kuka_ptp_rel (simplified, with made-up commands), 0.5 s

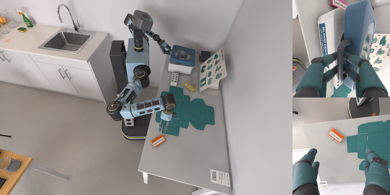R joints 99 128 -81 133 -83 106 115, 217 -471 272, 0 0 -100, 34 94 0, 112, tips 19 -66 131, 19 66 131, -19 66 131, -19 -66 131. L joints 60 124 -94 129 -69 13 -32, 362 441 161, 69 -18 -71, 68 -18 71, 0, tips 19 4 129, 19 -5 129, -19 -5 129, -19 5 130. Torso joints 716. Base. Camera 91 -909 1094, 1 61 -79, 100 -2 -1

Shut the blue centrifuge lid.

R: PTP_REL {A1 0.00, A2 -0.03, A3 0.03, A4 0.03, A5 0.02, A6 0.02, A7 0.06}
L: PTP_REL {A1 3.74, A2 -6.37, A3 -10.92, A4 -5.13, A5 1.31, A6 -6.29, A7 -6.24}
L: GRIP(11.6)
L: SET_thumb({thumb_x -0.1, thumb_y 20.5, thumb_z 10.4})
L: SET_index({index_x 0.0, index_y -34.2, index_z 18.0})
L: SET_middle({middle_x 0.0, middle_y -33.9, middle_z 17.9})
L: SET_ring({ring_x 0.0, ring_y 31.5, ring_z 18.8})
